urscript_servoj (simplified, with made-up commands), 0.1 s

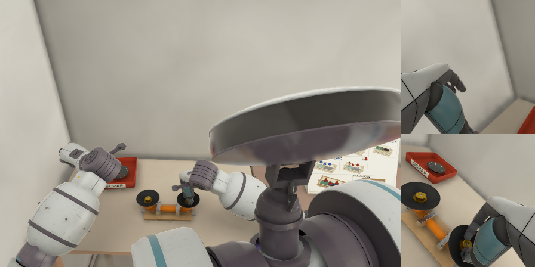R joints 53 25 -48 119 11 -98 55, 634 -23 95, -1 0 -100, 100 -5 -1, 7, tips 18 37 153, 25 74 154, 9 55 80. L joints 53 48 -29 123 0 -95 81, 738 362 280, 49 12 -87, -59 -68 -43, 72, tips 21 5 153, 21 -121 154, 9 -55 93. Torso joints 492. Base. Camera -144 243 980, 77 -30 -57, -34 -94 4
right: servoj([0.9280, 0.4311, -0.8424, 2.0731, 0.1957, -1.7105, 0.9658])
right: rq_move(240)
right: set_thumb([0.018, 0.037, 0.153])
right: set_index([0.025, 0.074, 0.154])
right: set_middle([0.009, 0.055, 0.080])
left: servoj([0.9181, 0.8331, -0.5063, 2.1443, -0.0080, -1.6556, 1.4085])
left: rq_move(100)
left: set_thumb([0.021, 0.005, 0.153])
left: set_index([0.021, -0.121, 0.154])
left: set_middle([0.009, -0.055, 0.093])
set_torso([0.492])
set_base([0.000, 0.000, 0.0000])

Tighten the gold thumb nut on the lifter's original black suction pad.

right: servoj([0.9297, 0.4303, -0.8445, 2.0711, 0.1927, -1.7133, 0.9649])
right: rq_move(255)
right: set_thumb([0.019, 0.037, 0.153])
right: set_index([0.025, 0.073, 0.154])
set_base([0.000, 0.000, -0.0002])
